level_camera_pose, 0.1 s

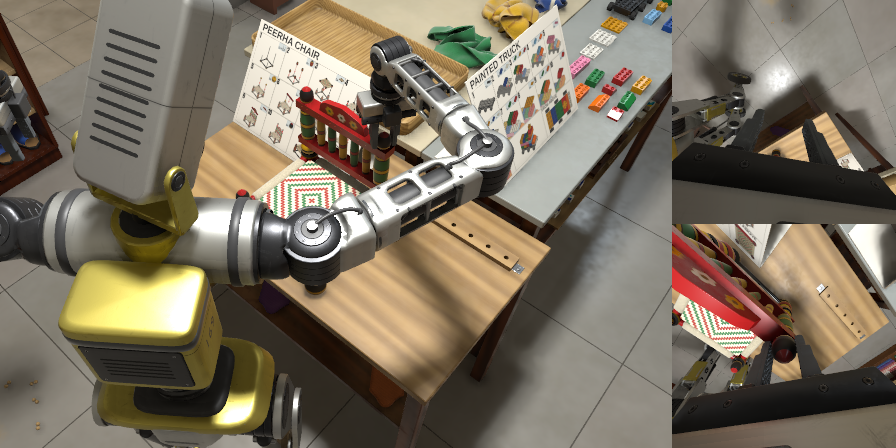R 101 870 914, 0 100 0, 97 0 25, 31. L -609 820 850, 0 100 0, 1 0 100, 54. Base. Camera 1899, 0 78 62, 100 0 0
R525718479500600500597500525031 L348705463500600500501500600054 B500500500

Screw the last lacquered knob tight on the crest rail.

R525718478500600500600500509000
